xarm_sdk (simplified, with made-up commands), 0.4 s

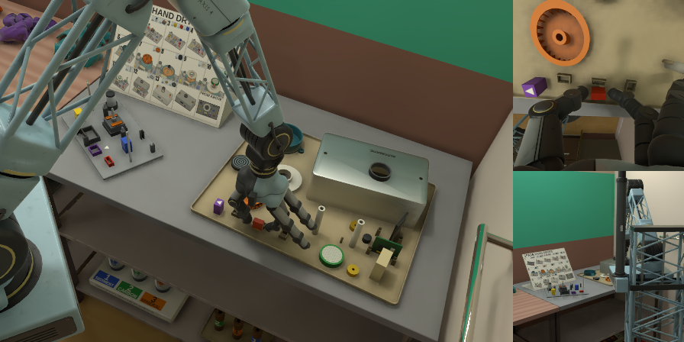R 607 60 888, 3 -3 -100, 66 -75 4, 34, tips 0 -30 176, 30 123 159, 0 28 178, -30 125 157. Base. Camera 196 -561 1823, 37 59 -72, 89 -44 9
arm.set_servo_cartesian([606.7, 59.6, 888.1, 177.6, -0.1, 41.4])
arm.set_gripper_position(192)
arm.move_thumb(0.0, -30.1, 175.8)
arm.move_index(30.3, 122.8, 158.7)
arm.move_middle(0.0, 27.7, 178.1)
arm.move_ring(-30.3, 124.9, 156.9)
base.move(0.0, 0.0, 0.0)

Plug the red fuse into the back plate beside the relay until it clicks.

arm.set_servo_cartesian([606.5, 59.6, 888.6, 177.6, -0.1, 41.4])
arm.set_gripper_position(158)
arm.move_thumb(0.0, -26.1, 175.9)
arm.move_index(30.3, 125.0, 156.6)
arm.move_middle(0.0, 23.7, 178.1)
arm.move_ring(-30.3, 124.8, 157.0)
base.move(-0.1, 0.0, 0.0)
